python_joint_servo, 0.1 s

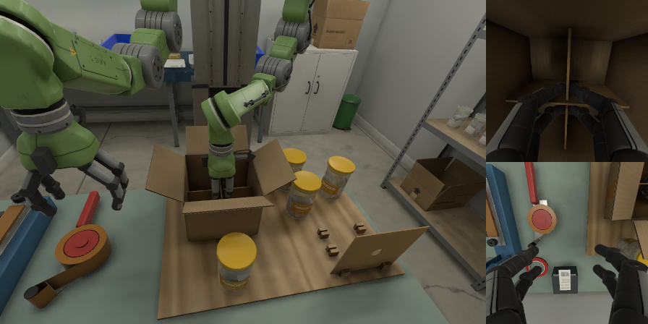R joints 15 19 43 56 108 162 3, 573 -328 1040, 0 0 -100, 0 100 0, 86, tips 18 -51 146, 18 51 147, -18 51 147, -18 -51 147. L joints -38 -5 52 49 140 118 -1, 427 -73 875, -1 0 -100, 100 1 -1, 2, tips 18 9 146, 18 -8 147, -18 -9 147, -18 9 146. Torso joints 804. Base. Camera 896 -130 1365, -76 19 -62, 18 98 7
right.servo_j([0.256, 0.331, 0.750, 0.974, 1.877, 2.825, 0.051])
right.gripper.move(0.086)
right.move_thumb(0.018, -0.051, 0.146)
right.move_index(0.018, 0.051, 0.147)
right.move_middle(-0.018, 0.051, 0.147)
right.move_ring(-0.018, -0.051, 0.147)
left.servo_j([-0.664, -0.095, 0.909, 0.855, 2.448, 2.060, -0.023])
left.gripper.move(0.002)
left.move_thumb(0.018, 0.009, 0.146)
left.move_index(0.018, -0.008, 0.147)
left.move_middle(-0.018, -0.009, 0.147)
left.move_ring(-0.018, 0.009, 0.146)
torso.move(0.804)
base.move(0.000, 0.000, 0.000)

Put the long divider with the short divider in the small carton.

left.gripper.move(0.008)
left.move_thumb(0.018, 0.013, 0.146)
left.move_index(0.018, -0.012, 0.147)
left.move_middle(-0.018, -0.012, 0.147)
left.move_ring(-0.018, 0.013, 0.146)
